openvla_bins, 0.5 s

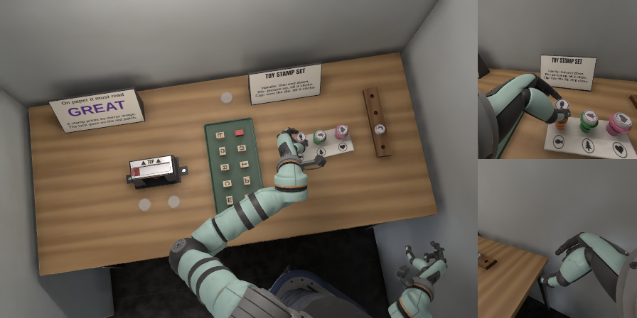R 442 214 1245, -11 -53 84, 99 -17 2, 32, tips 13 9 104, 12 70 106, 6 37 62. L 160 -57 1350, 54 -25 81, 64 74 -21, 13, tips 13 -21 104, 12 -56 106, 6 -38 53. Base. Camera 2205, -2 -22 -98

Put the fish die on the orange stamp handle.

128 128 128 128 128 128 102 128 128 128 128 128 128 128 128 128 125 131 139 128 128 128 0 127 132 129 128 124 129 128 129 130 128 128 128
